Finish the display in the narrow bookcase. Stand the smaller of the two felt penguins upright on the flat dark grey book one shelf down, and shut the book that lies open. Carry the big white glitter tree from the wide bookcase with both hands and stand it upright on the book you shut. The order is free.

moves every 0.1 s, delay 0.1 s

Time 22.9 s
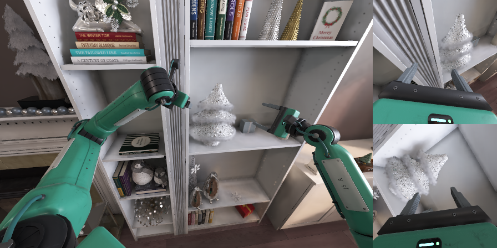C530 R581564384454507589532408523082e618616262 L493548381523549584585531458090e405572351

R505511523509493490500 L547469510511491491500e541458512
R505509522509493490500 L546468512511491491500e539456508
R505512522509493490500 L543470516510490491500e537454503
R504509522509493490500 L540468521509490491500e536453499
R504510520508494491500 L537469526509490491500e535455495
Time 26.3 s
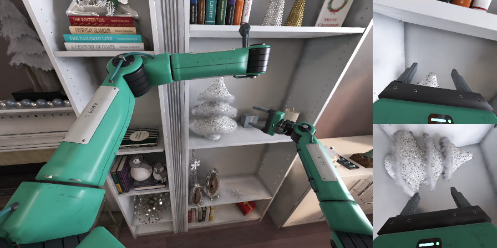C530 R585576405437500577500400500082e606608276 L545511413489506599599500511090e459516346

R500520498e498519503 L500520499e504523500
R500520498e498518503 L500520499e504523501
R499519498e498517503 L500519498e504523501
R499517498e498516503 L499518498e503522501
R499517498e498516503 L499517498e503521500
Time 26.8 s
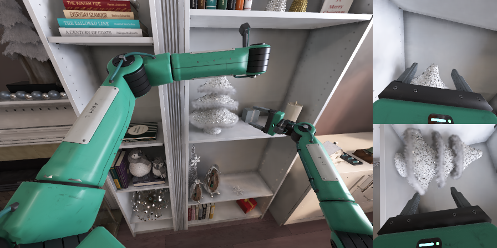C530 R585576405437500577500400500082e606608276 L546511413489506599599500511090e459516347

R499517499e498516503 L499517498e503521500
R500518499e499517503 L499518498e504522500
R500516499e499517503 L499517499e504522500
R500512498e499514504 L500512499e504519499
hold
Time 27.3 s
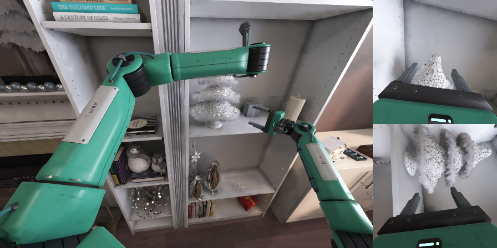C530 R585575406437500578500400500082e606608276 L545510413489506599599500511090e459516346

hold
R499498498
hold
hold
R496500503 L499501505
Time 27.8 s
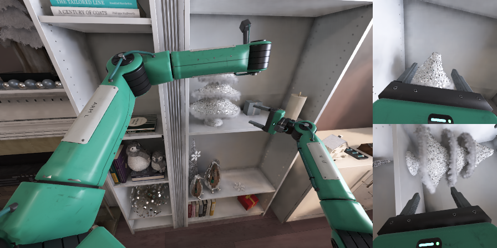C530 R585574405437500578500400500082e606607277 L545509413489506599599500511090e459515346

R492501508 L498501510500499500500
R485502515500500499500 L497502520499498500500
R481504522 L496503528
R478504525 L496505532499499500500
R478504524500500500493 L495504532499498500493
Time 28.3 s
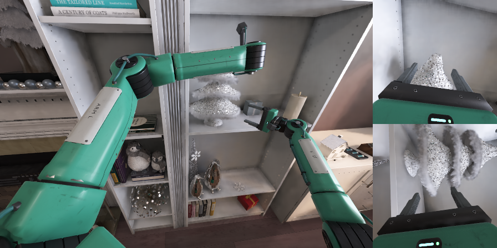C530 R580575412437500577500400500082e601604282 L545510421487507599599500513090e461518347

R481502520 L496502526
R485500516 L497501521500499500493
R489498512 L498500515500500500493
R491499508500500500493 L498500510
R494499503 L499500505501500500493
